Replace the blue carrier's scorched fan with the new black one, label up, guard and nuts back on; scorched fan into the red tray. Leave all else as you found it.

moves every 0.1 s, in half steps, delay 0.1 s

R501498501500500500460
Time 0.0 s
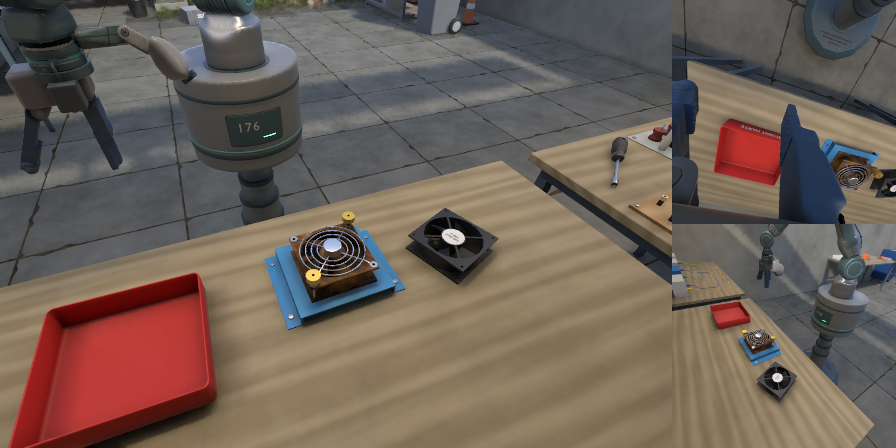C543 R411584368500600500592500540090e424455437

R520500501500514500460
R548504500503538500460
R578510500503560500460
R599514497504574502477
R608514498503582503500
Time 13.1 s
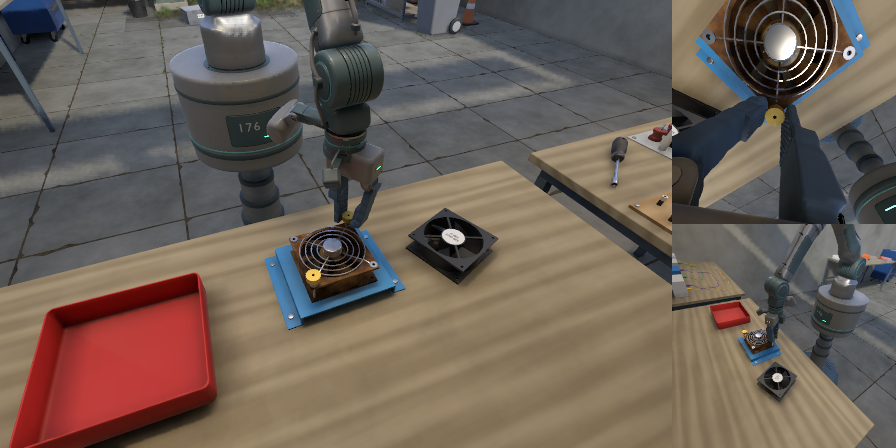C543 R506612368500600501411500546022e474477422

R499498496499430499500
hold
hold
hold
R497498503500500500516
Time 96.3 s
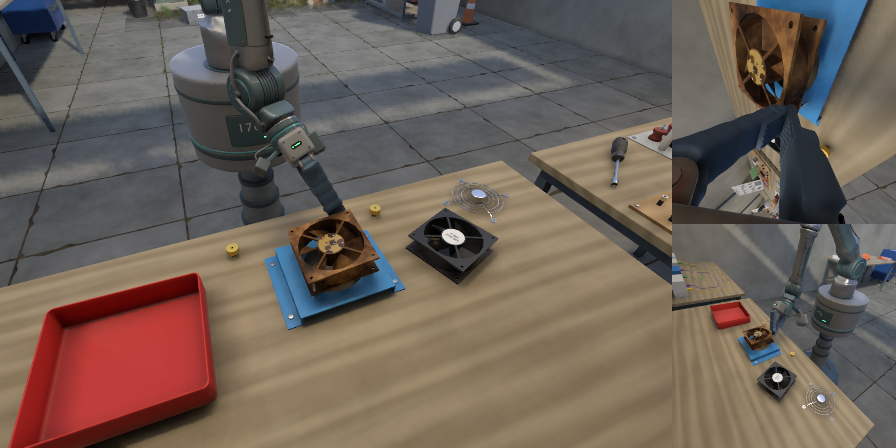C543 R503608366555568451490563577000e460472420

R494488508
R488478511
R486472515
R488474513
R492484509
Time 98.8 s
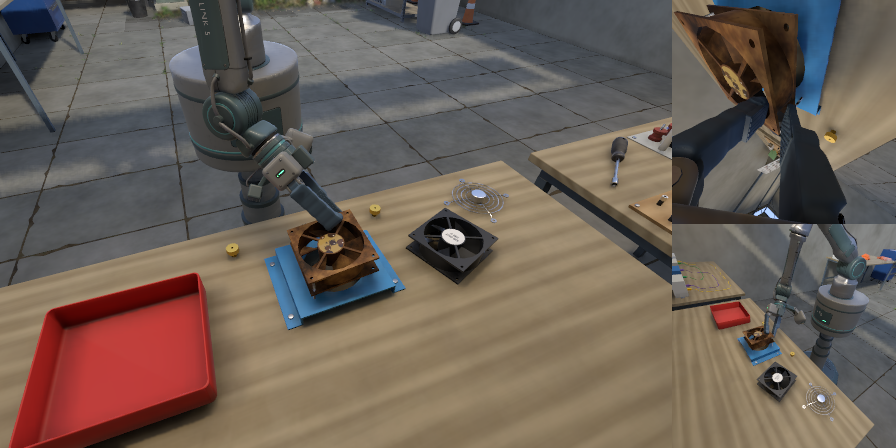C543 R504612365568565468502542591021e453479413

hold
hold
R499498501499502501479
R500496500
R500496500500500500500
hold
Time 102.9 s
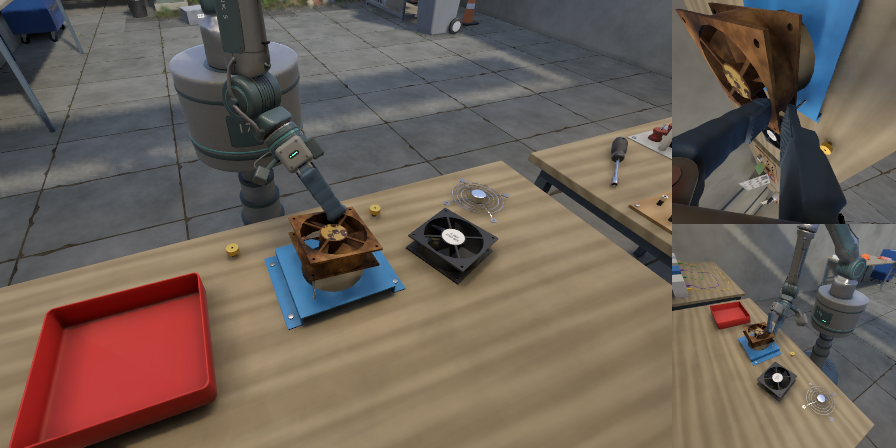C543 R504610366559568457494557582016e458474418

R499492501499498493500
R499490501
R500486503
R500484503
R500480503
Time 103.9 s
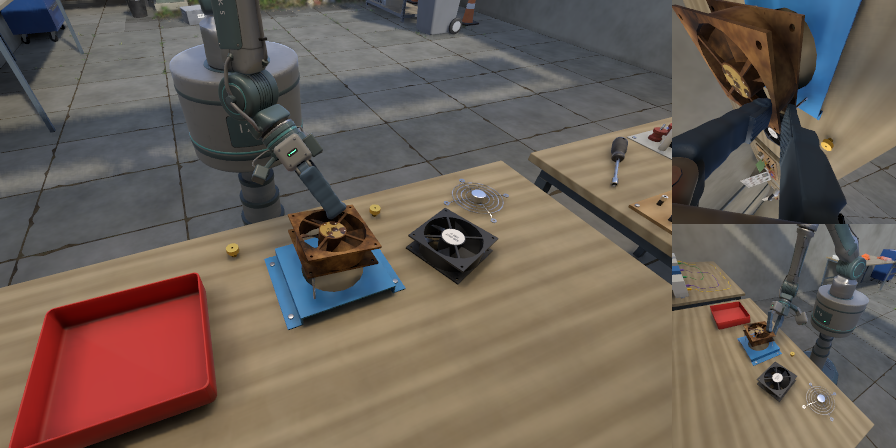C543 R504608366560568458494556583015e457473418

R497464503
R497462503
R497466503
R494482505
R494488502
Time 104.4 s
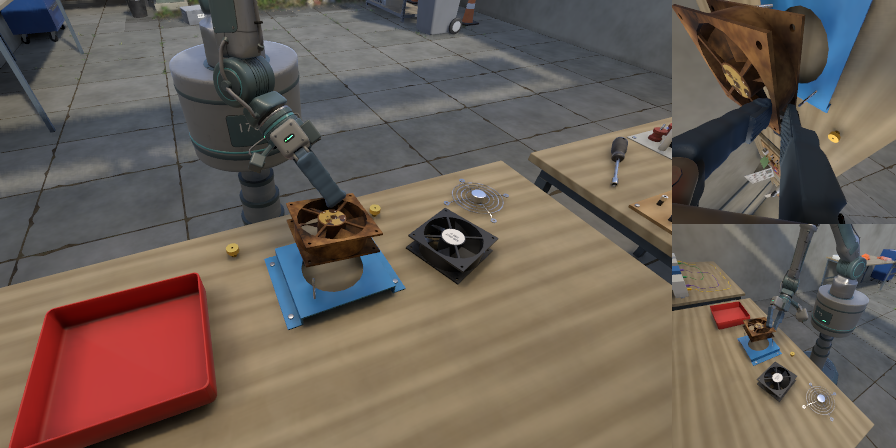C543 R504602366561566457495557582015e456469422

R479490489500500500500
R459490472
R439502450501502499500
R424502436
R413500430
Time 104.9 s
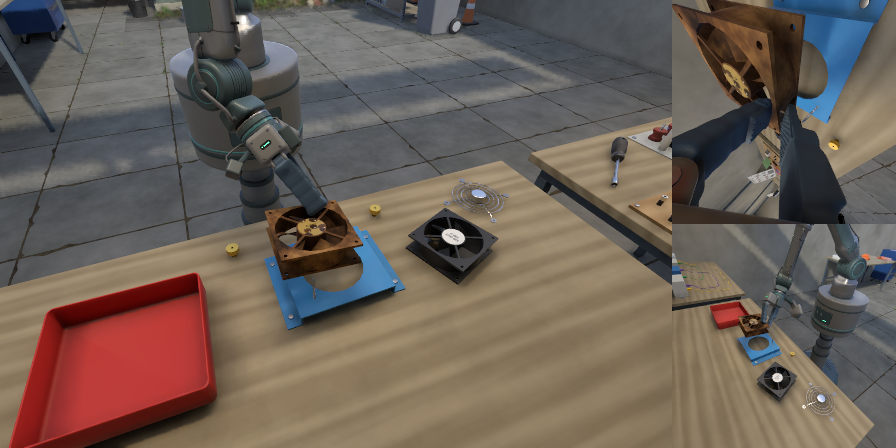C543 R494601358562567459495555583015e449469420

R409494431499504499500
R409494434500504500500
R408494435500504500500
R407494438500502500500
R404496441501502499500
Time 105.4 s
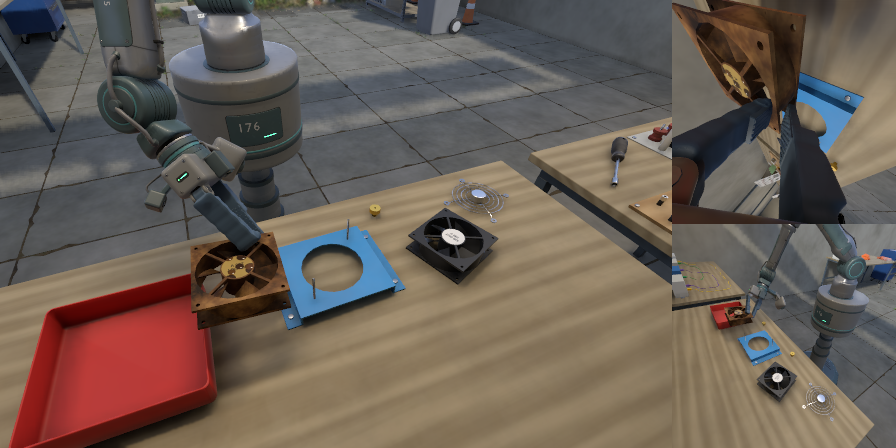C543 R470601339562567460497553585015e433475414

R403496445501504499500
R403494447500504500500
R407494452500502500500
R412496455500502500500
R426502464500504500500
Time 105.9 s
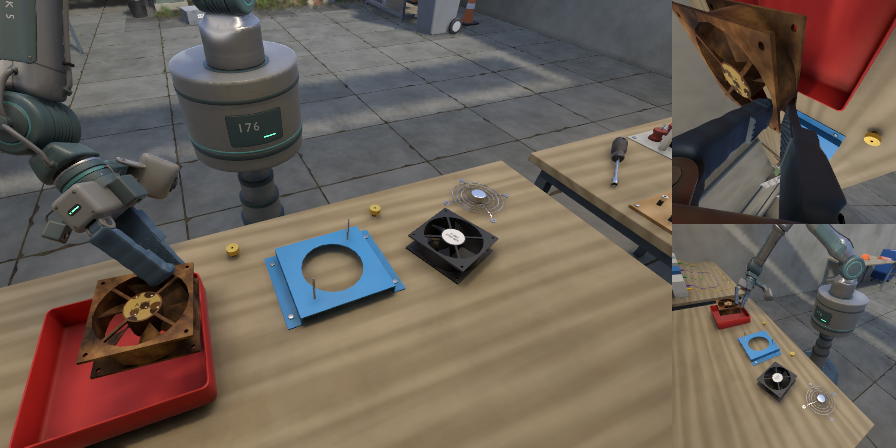C543 R444602324562568462499550587015e418483409

R444510473
R468522485
R488530495
R501520501
R501502501
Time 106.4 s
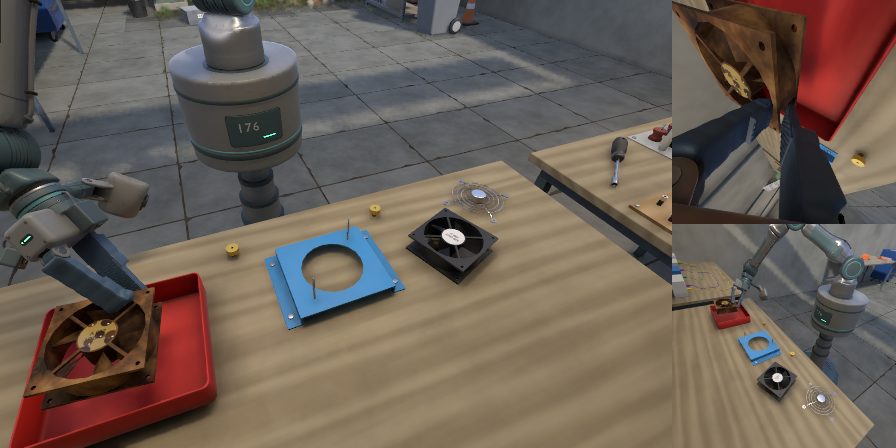C543 R433608319562569461500549587015e410492406

hold
hold
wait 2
R503494503
hold
hold
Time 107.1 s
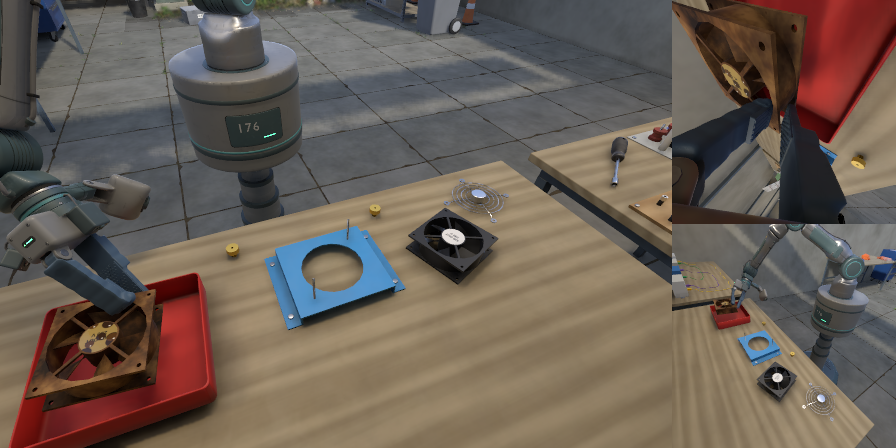C543 R433608319561569461500549587015e410493405

hold
R500512503500496500500
R500530503500494500500
R500540503500494500500
R499538501500494500500
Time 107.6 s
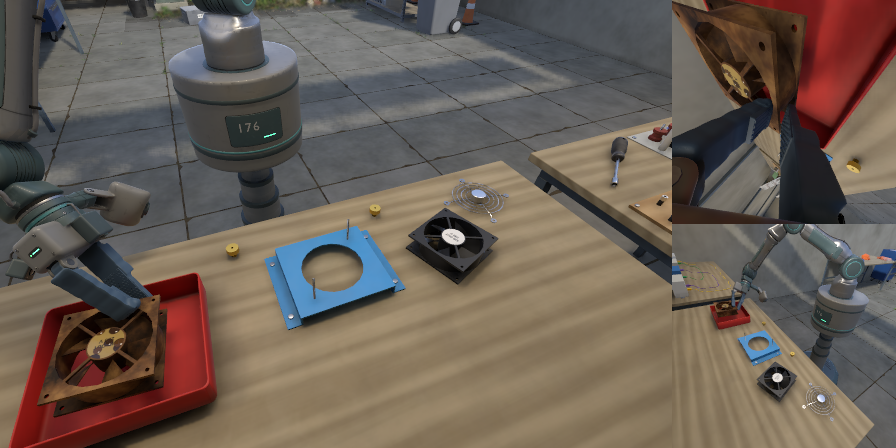C543 R433613319563569464497548588015e410496404

R500532503500494500500
R500524503
R500516503
R500512503
R500512503500500500500
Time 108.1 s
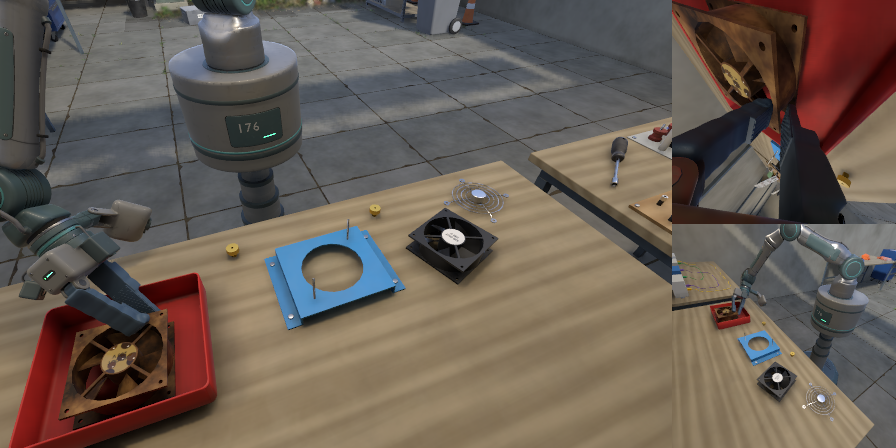C543 R433621318564569467495547588015e408504401

R500510503
hold
hold
R501498501500500500510
R500496503500498500506
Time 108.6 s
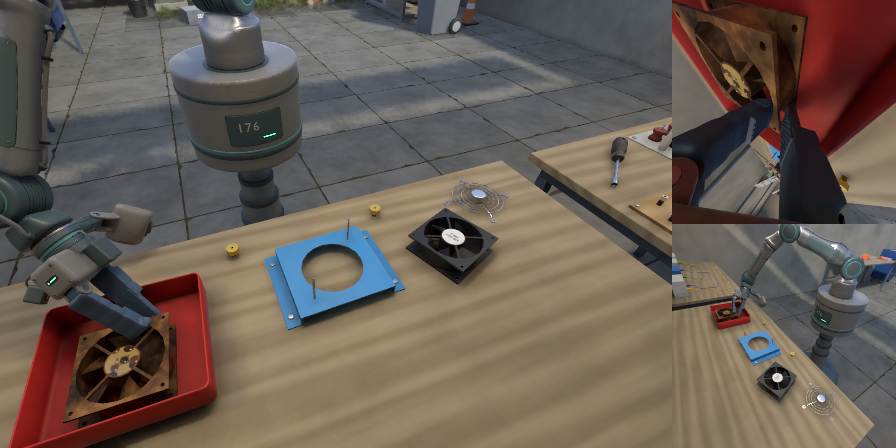C543 R433623319564569468495546589015e408507400

R500496506
R498494507
R495490507
R493488507
R488484508
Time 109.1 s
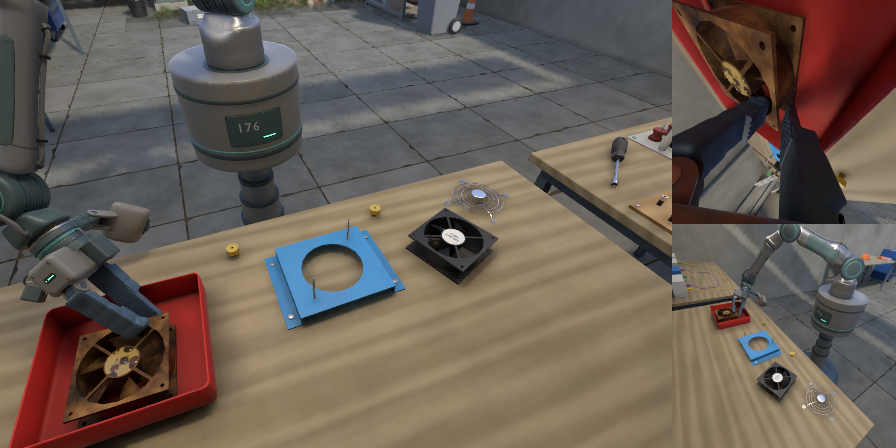C543 R432622319565569468494546589021e408506400

R485476510
R484458512
R489444512
R516442518
R548452527500500497500
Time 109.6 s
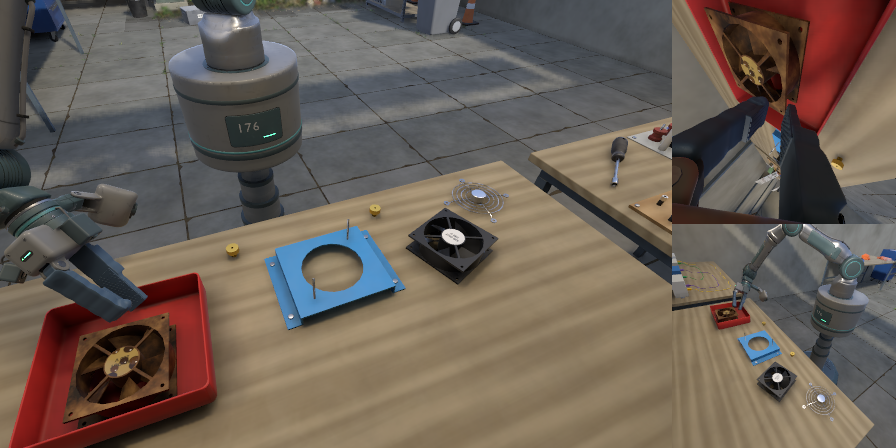C543 R429613322565569468494546588021e406499403

R577460533
R593468535500498497500
R608480538502496496500
R617490538502494496500
R621496540500492497500
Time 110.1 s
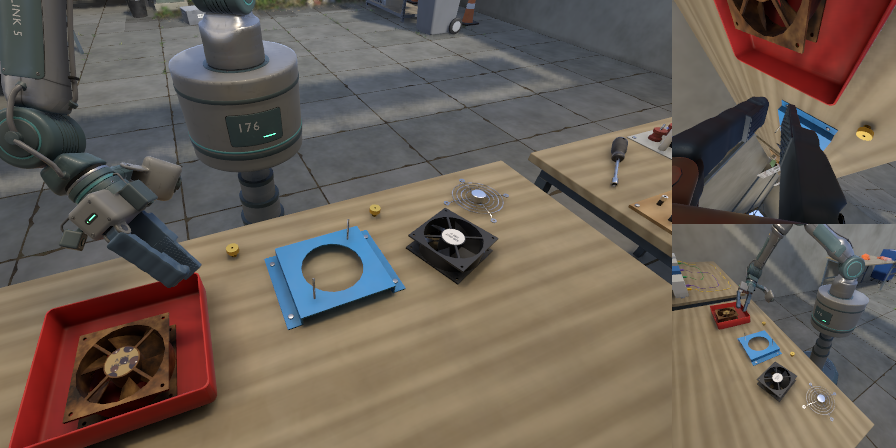C543 R449605329566568469495546589021e417487407

R621496540499492499500
R619496544500492500500
R616496547500490500500
R613496552500490500500
R611498556499490501500
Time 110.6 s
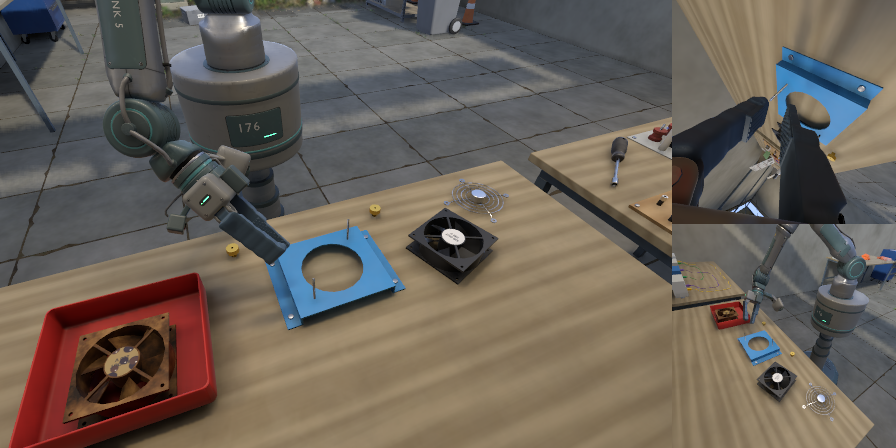C543 R484605341569567474488546588021e436482409

R611498562500490503500
R609496566500490503500
R605496570500488503500
R602498573498488504500
R600498574497488503500
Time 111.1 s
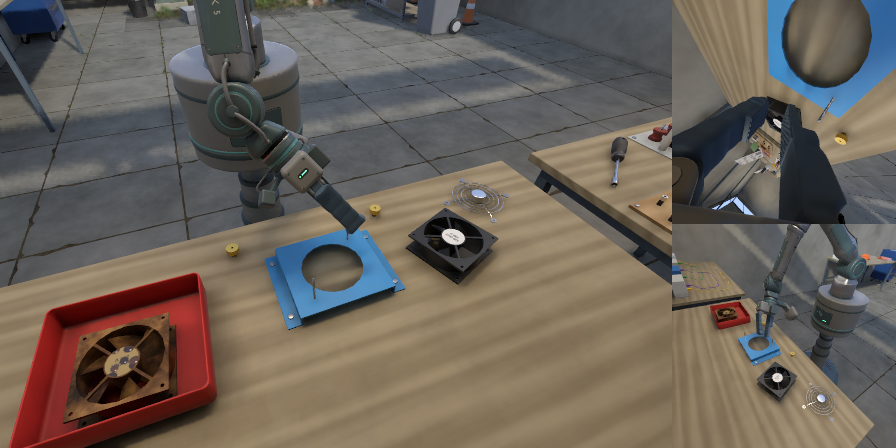C543 R514605358569569480478546586021e454477414

R600500574497486503500
R596504569498486504500
R587512565498488504500
R573524553497490503500
R559534539500492503500
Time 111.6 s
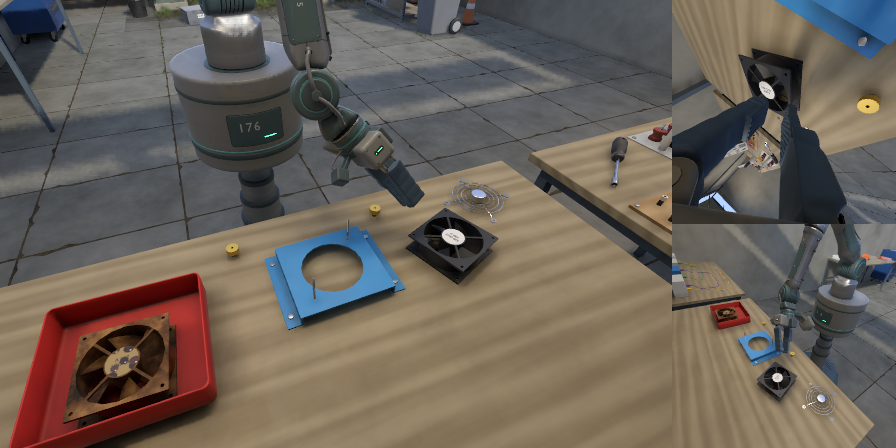C543 R539608376568572486467547582021e472476422

R545534527500496503500
R533528519
R516514512500498500500
R504502504
hold
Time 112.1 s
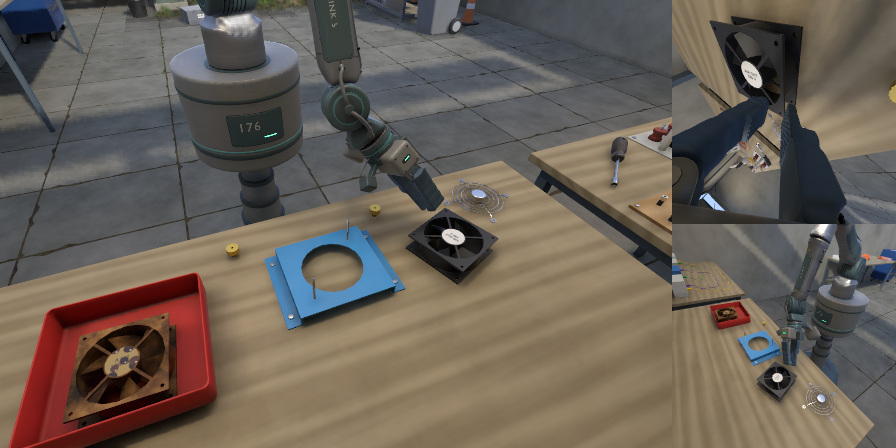C543 R549615382567573488464546581021e482482423

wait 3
R496498501
hold
R496498501
hold
hold
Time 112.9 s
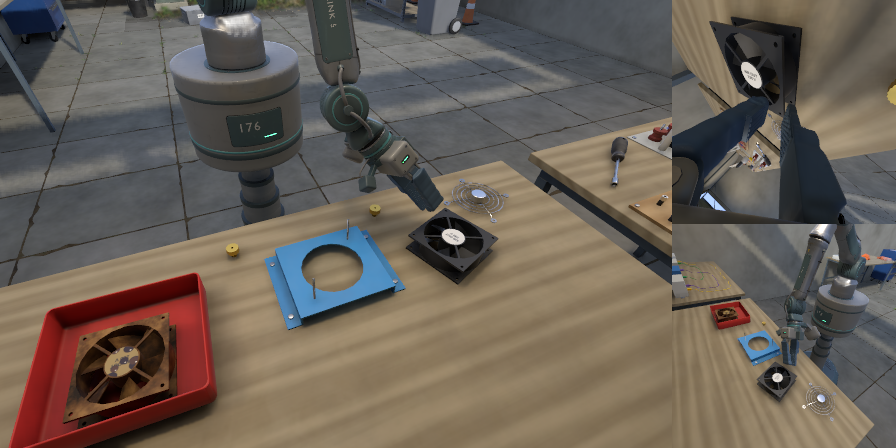C543 R549615382567573488464546581021e482482422

R504512502
R511526501
R514528501
R513522499
R513518499
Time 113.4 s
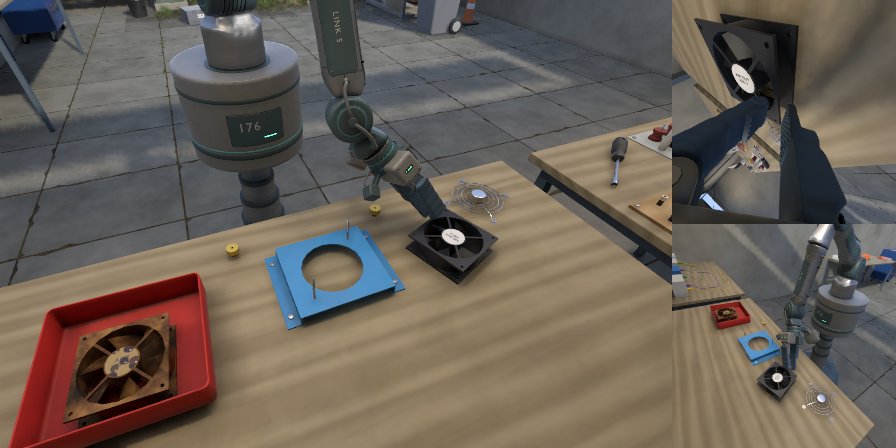C543 R551620381567573489464546581021e484486421

R514516498
R513512499
R510510499
hold
hold
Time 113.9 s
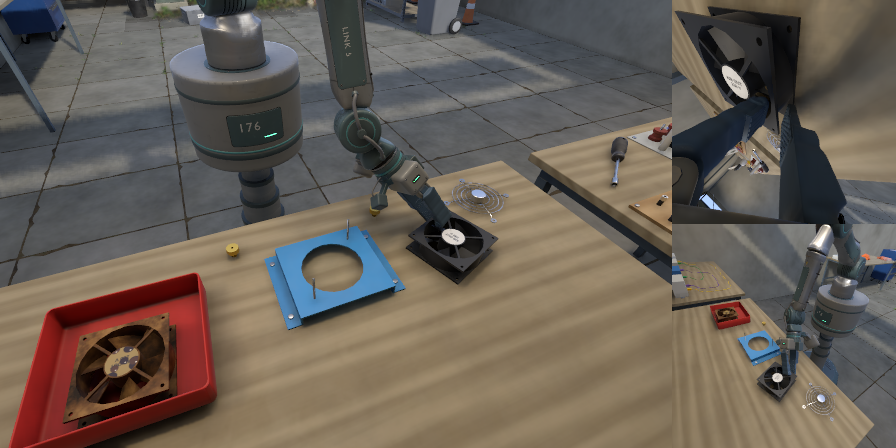C543 R555625381567573488464546581021e488491420

R499496501
hold
R499498501500500500479
hold
R499496501
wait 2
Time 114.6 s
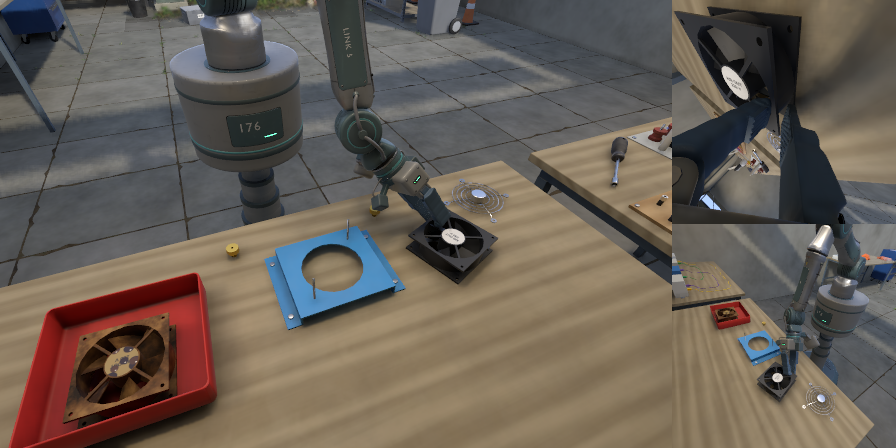C543 R555625381567573489464546581016e488491420

R499496499
R499494499
R500476500
R499454501
R499436501
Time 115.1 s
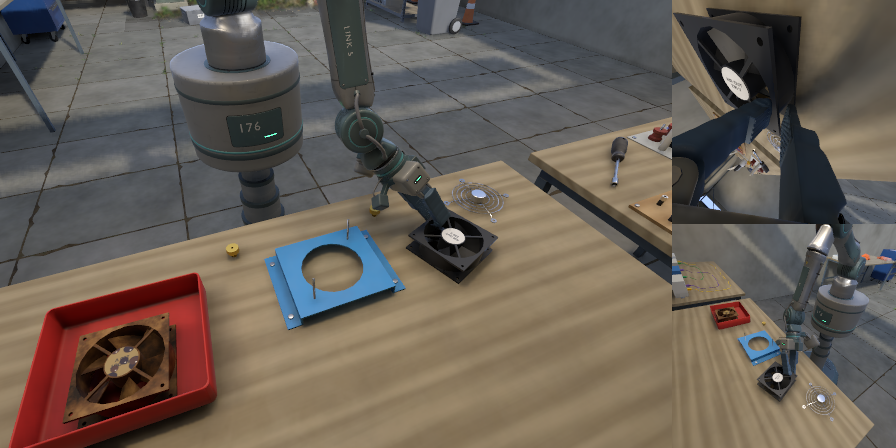C543 R555624381567574489463545581015e487490420

R497428500
R496426498
R489430497
R468444488497504497500
R443460478496512498500
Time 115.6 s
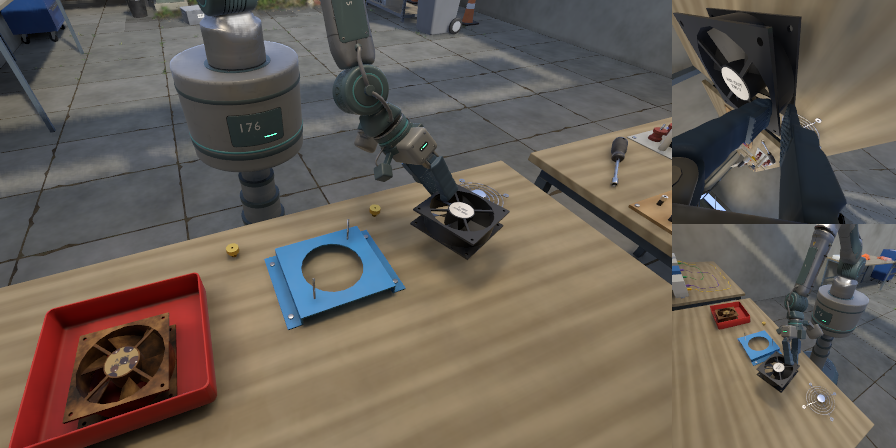C543 R554607380567574489463545581015e482477427

R415478471497518500500
R400490466499520499500
R393496467499520499500
R393496470499520501500
R395494473499520501500
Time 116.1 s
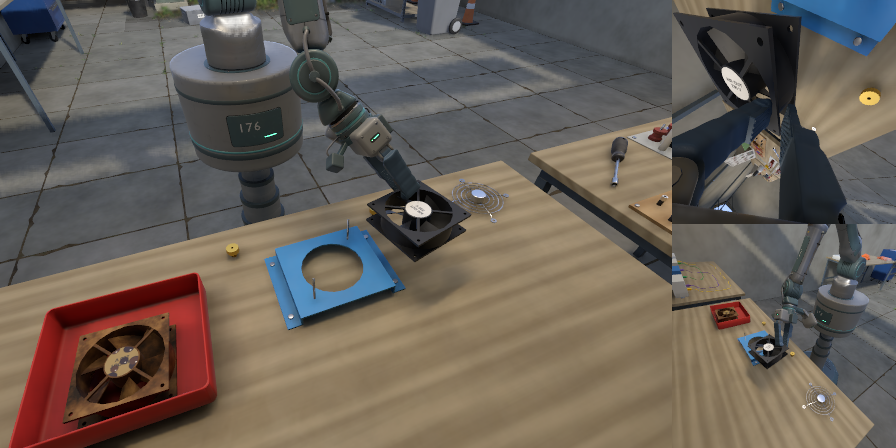C543 R533602373565573478477546586015e470471426

R401496476497518500500
R413498481497516500500
R427498484499514501500
R447504491499510501500
R465510494497506500500
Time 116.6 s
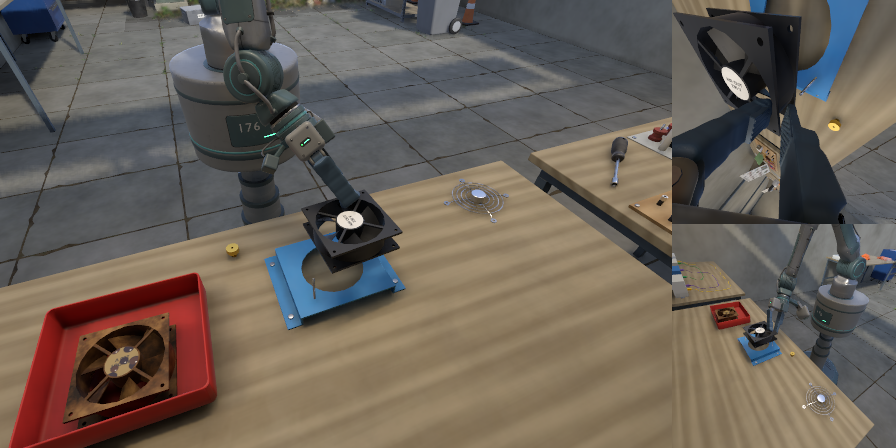C543 R508602366560573468491546588015e457468423

R485508498497504500500
R496500501
hold
hold
hold
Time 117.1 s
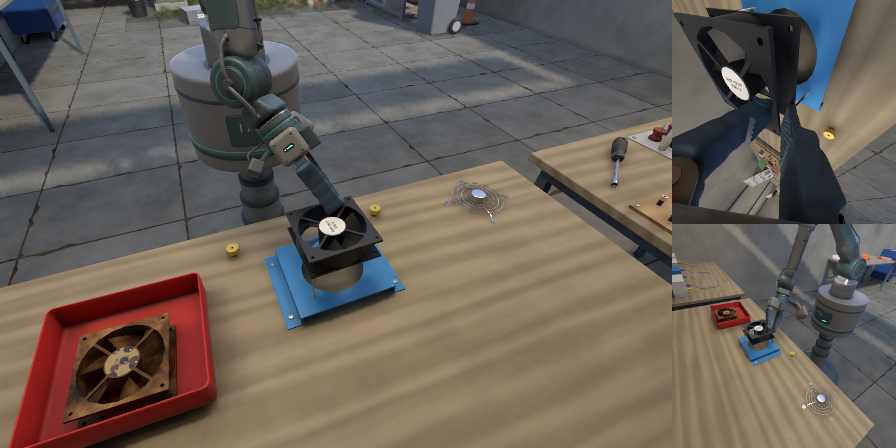C543 R503604365559573466494546588015e455469422

hold
R501496501496500501500
hold
hold
hold
R500500500501502499500
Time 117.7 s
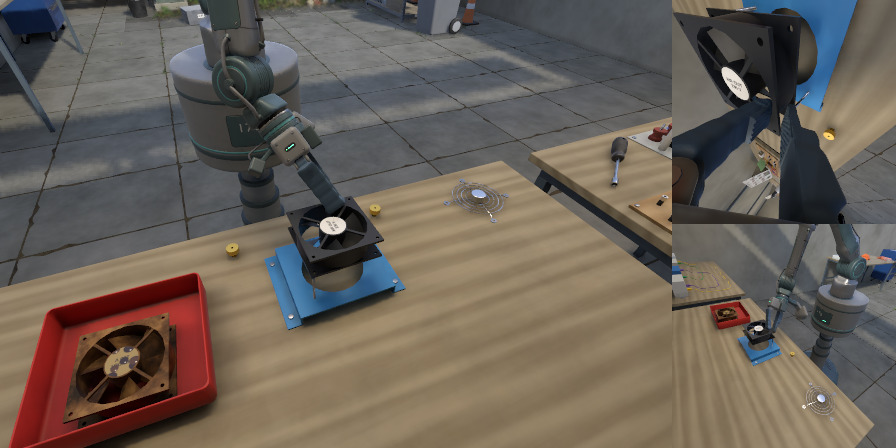C543 R504604365559573465493547588015e455469422

R500504500503502500500
hold
hold
hold
R499496501499502499500
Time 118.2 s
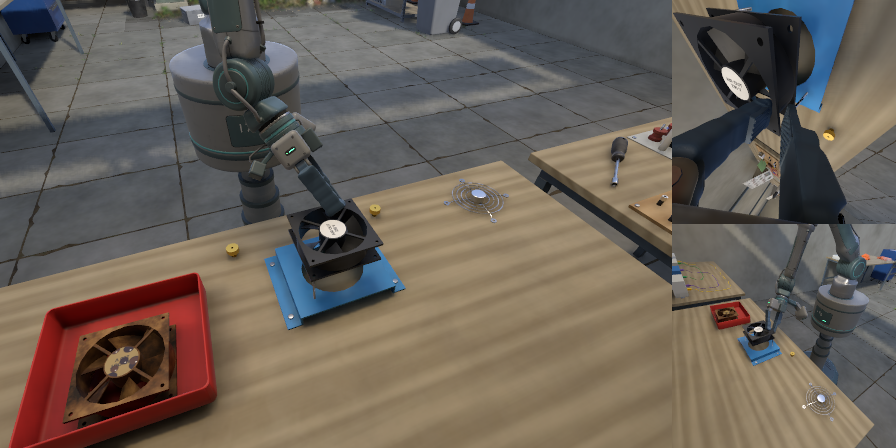C543 R504605365558574467494545589015e455470421

hold
hold
hold
R499496501499500501500
R499500501
R499502501
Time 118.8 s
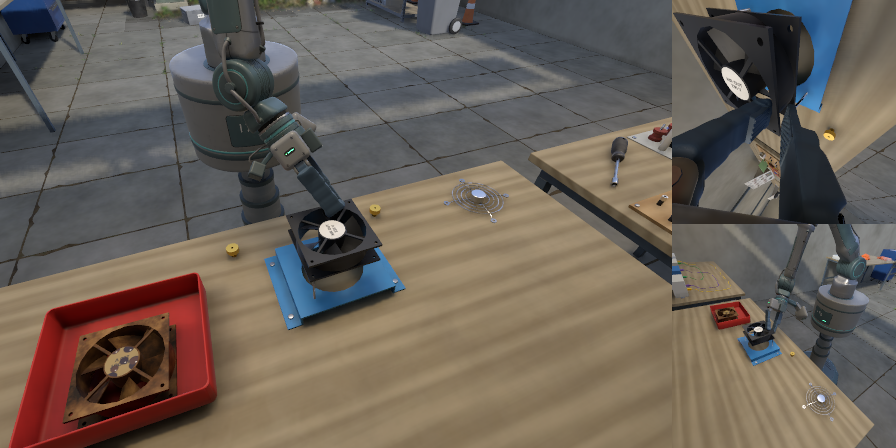C543 R503606365558574467495544589015e455470421

R499502501496500501500
R499504501494500502500
R500508503494500502500
R500512503493500504500
R500516503491500505500
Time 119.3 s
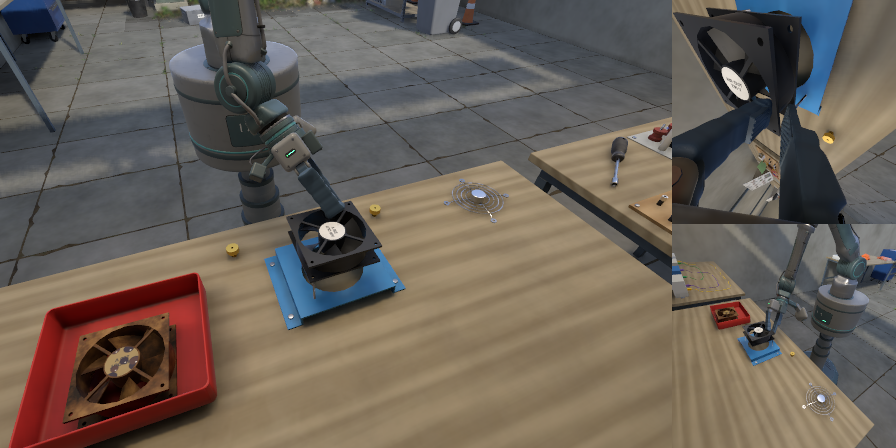C543 R503607365558573465495547588015e456471420

R501520504493500507500
R501520504493500507500
hold
R500510503
R500508503498500504500
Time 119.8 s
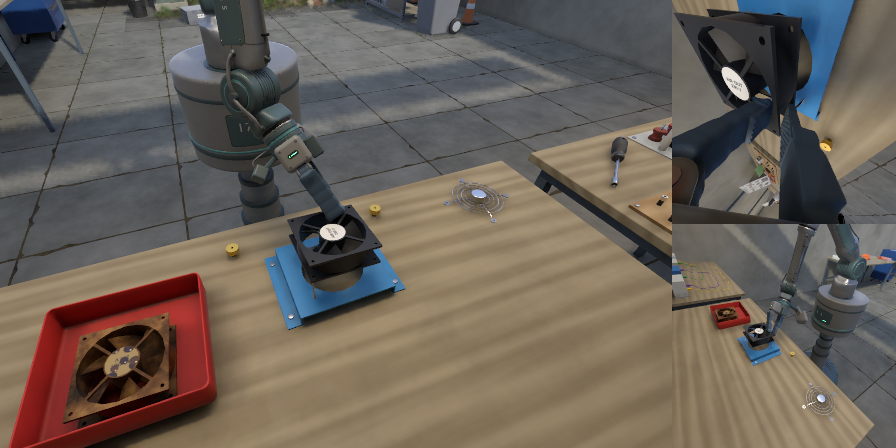C543 R504609365557572460494552585015e458473419

hold
R501506501
R501504501
R500496503500500506500
R499486501501502507500
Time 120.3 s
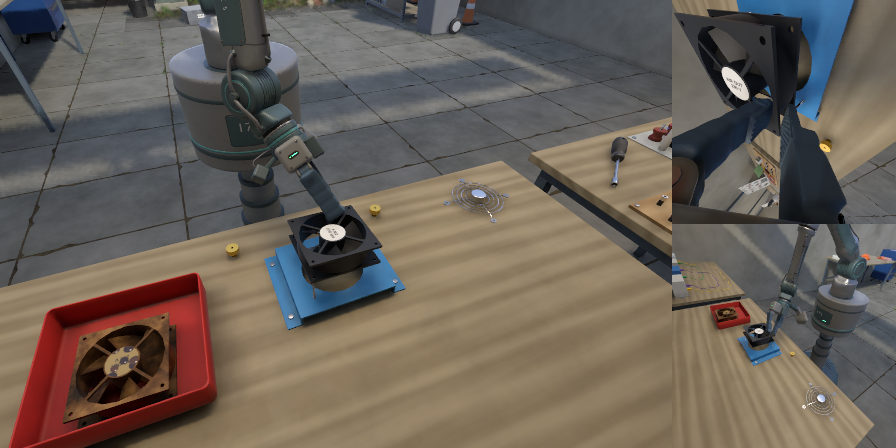C543 R503610365556572460493552585015e458473419

R499480501508502503500
R499474499512500495500
R497470500
R497478500
R497478500
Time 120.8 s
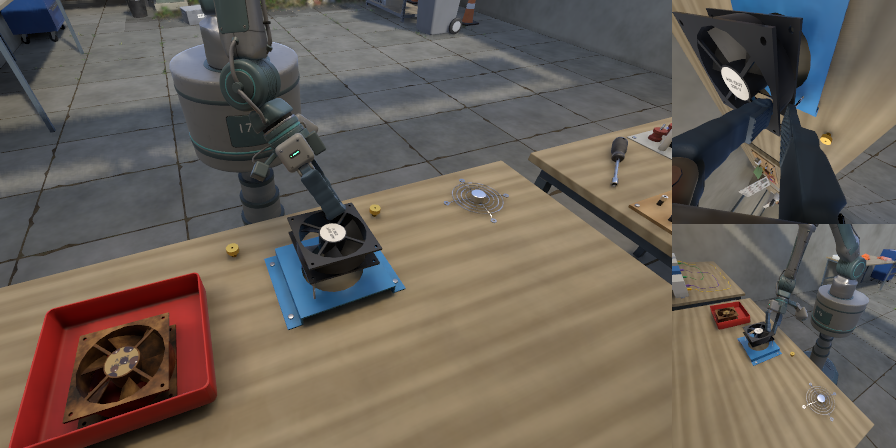C543 R504608365555577467492544589015e457470421

R497476500
hold
R499482501
R497492503499500499500
hold
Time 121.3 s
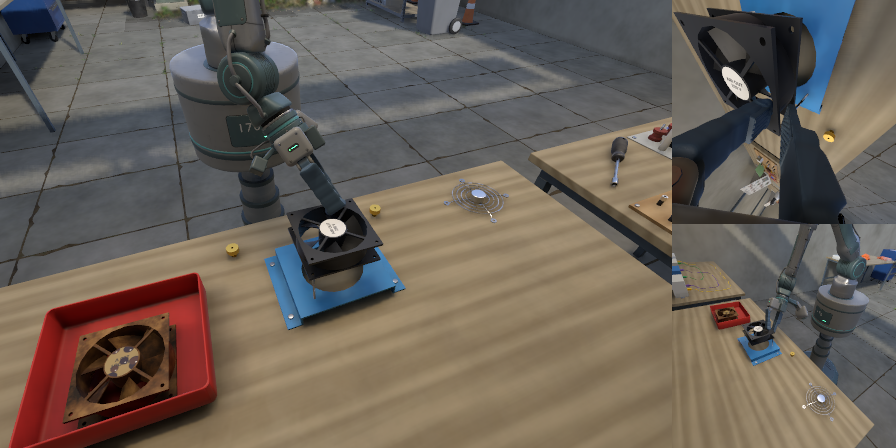C543 R503604365555576465493546589015e456468423

hold
hold
R498496504
R498496504499500499500
R498498504499498496500
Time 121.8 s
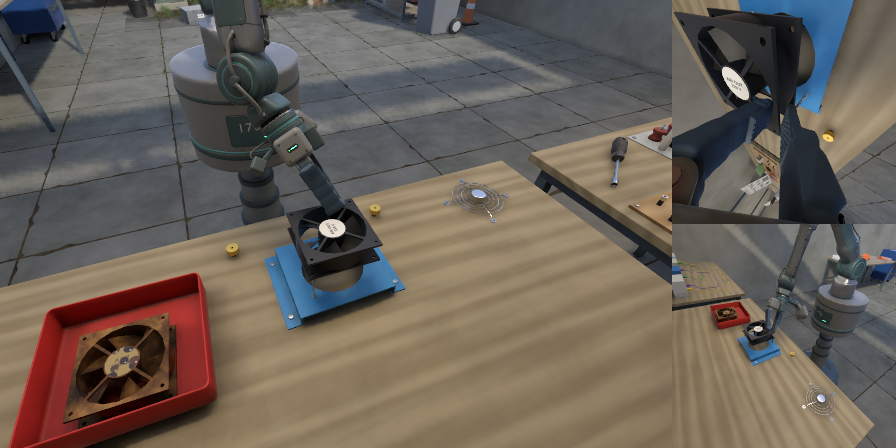C543 R503605365555576466493545589015e456468423

R498500504
R500498503499500499500
R500496503
hold
hold
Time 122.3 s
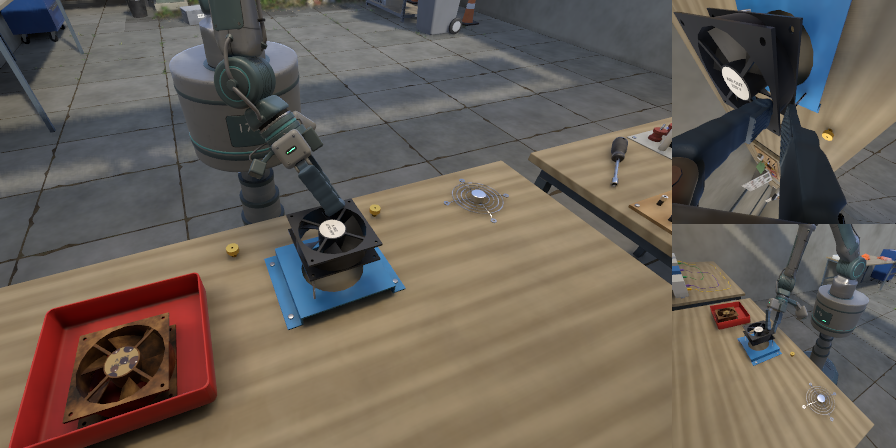C543 R503605365557575467493544589015e456469422

R500496500
hold
hold
R499494501
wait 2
R499498501499498501500
R500500500
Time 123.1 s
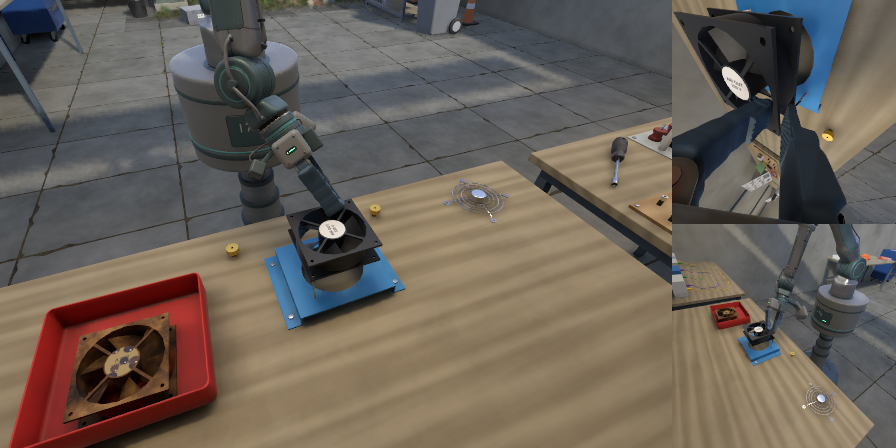C543 R503605365557575467493544589015e456469422

R500500500
R499502501
R498504504494500500500
R498508504493500501500
R500512503493500504500
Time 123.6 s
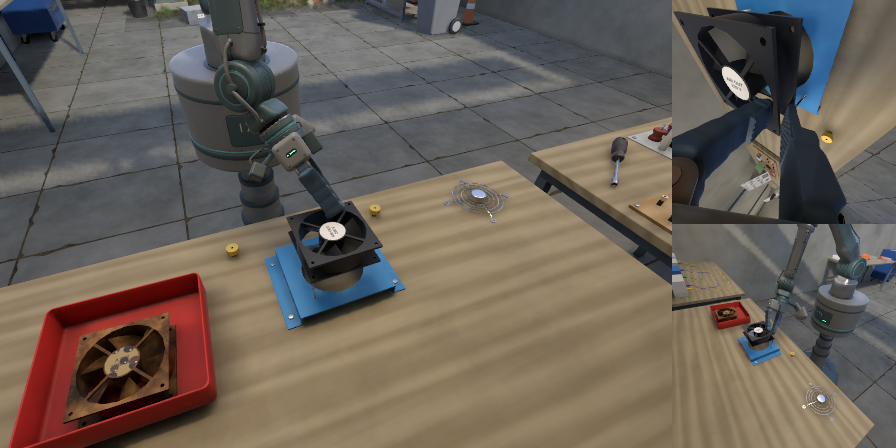C543 R503607365558574466493546588015e456470421

R500516503493500507500
R503520503493500507500
R503520503493500507500
R500514503494500505500
hold
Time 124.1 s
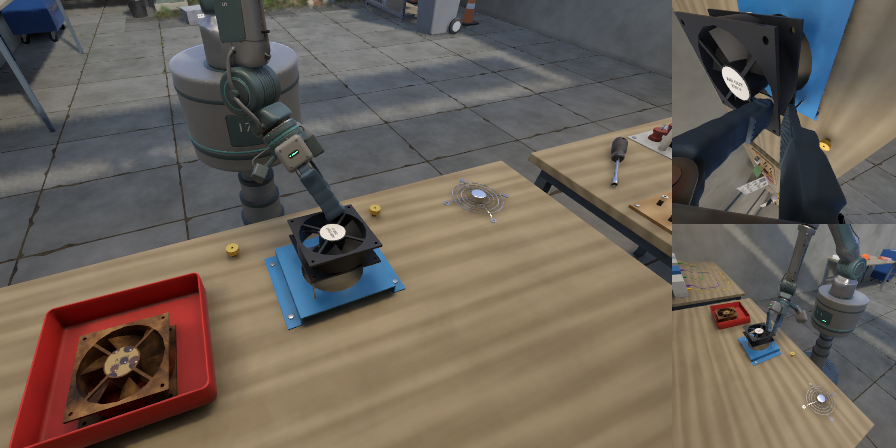C543 R503609365556573461492551585015e458472419

hold
R501496501501500507500
R501486501504500510500
R500480500508500503500
R499476499510500494500
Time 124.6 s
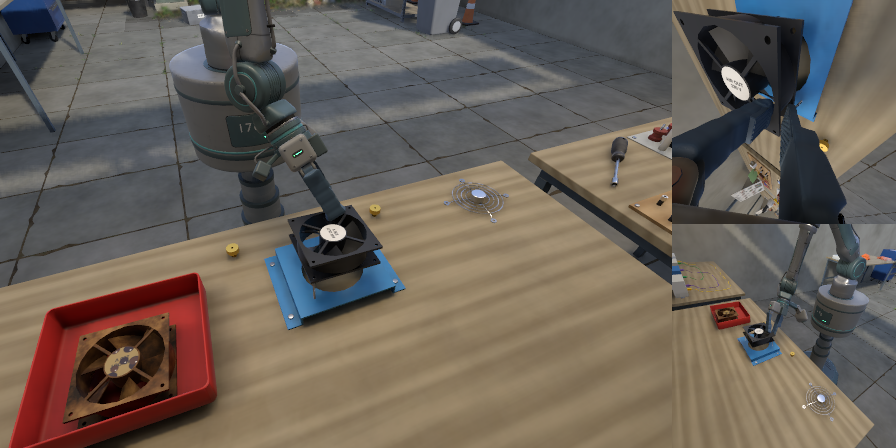C543 R503609365552577463489549587015e459471421

R497472500
R497480500497500497500
R500484500
R501484501
hold
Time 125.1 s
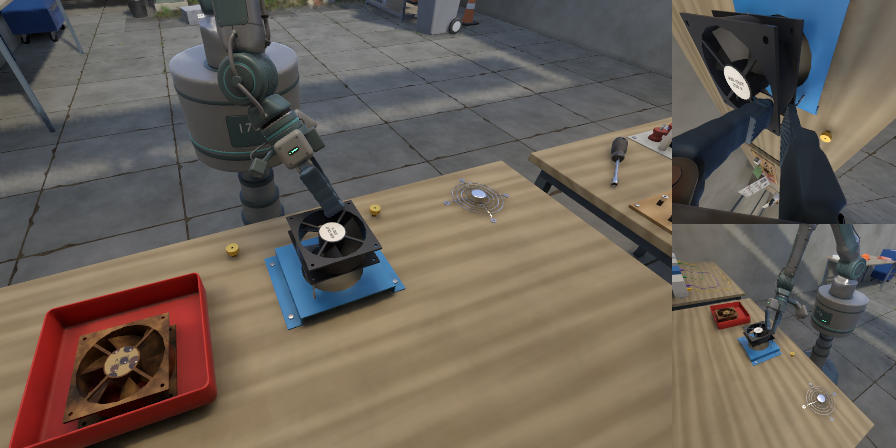C543 R503606365554578468492542590015e456469422

hold
hold
R500492503490498498500
R501492504486498499500
R498494504489498499500
